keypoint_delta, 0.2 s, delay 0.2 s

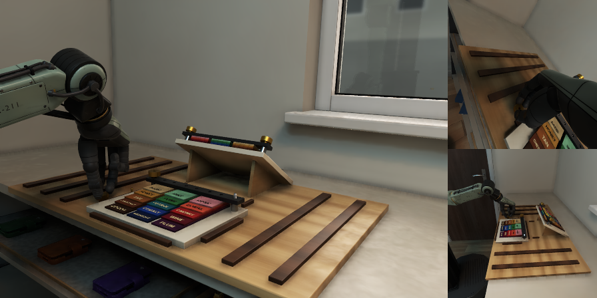R -248 234 732, 0 100 0, 6 0 100, 14, tips 19 39 148, 30 71 149, 8 73 149, -13 50 74. Camera 277, 0 20 98, 100 -3 0

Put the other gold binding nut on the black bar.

R492501503500500505499500495t500504499i500499500m500500500r500500498
